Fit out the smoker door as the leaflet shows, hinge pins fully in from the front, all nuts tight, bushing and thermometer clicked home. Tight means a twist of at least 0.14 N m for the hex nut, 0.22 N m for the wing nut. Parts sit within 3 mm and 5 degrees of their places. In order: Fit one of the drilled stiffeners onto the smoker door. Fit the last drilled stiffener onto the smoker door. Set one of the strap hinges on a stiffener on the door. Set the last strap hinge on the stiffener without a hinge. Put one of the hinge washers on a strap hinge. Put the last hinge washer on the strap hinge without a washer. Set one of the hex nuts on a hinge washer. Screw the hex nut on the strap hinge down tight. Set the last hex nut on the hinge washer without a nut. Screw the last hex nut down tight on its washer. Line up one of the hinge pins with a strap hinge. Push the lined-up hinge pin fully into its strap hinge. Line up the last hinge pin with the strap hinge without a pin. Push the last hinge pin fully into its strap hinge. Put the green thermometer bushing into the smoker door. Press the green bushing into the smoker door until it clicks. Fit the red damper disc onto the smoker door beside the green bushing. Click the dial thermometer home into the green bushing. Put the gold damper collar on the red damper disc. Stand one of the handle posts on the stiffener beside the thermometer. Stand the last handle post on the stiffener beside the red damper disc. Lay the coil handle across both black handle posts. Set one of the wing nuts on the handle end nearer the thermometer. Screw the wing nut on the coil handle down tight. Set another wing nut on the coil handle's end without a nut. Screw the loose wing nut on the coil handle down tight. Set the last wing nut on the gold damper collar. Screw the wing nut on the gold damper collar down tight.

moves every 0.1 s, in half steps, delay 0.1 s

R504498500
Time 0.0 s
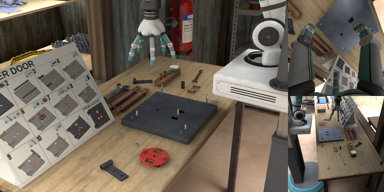C526 R501609571500600500442500418158t500410647i585472647m553573647r447573647l415472647e584493545

R502494500
R502482500e500484500
R502474500e500474500
R504478500e498476500
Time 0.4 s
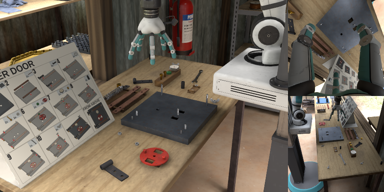C526 R501607571500600500442500418158t500410647i585472647m553573647r447573647l415472647e584492545

hold
hold
hold
hold
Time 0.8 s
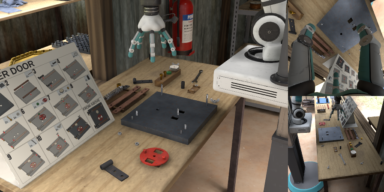C526 R501605571500600500442500418158t500410647i585472647m553573647r447573647l415472647e584489545

hold
Ri503499499l497499499
Ri511497495l489497495
Ri514496493l486496493
Ri521493486l479493486
Ri517494488l483494488
